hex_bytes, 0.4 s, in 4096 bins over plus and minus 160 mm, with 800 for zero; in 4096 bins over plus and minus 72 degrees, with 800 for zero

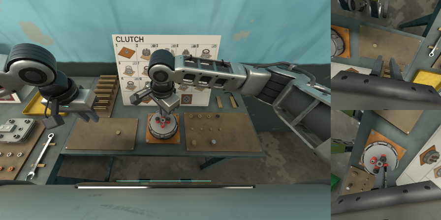R -9 397 245, 0 100 0, -66 0 75, 8. L -250 356 196, 0 100 0, -100 0 1, 22. Base. Head 0 57. Camera 489, 0 84 54, 100 0 0

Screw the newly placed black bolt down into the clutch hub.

800800800801800A47CB7800800800800800800CD5800800800800800
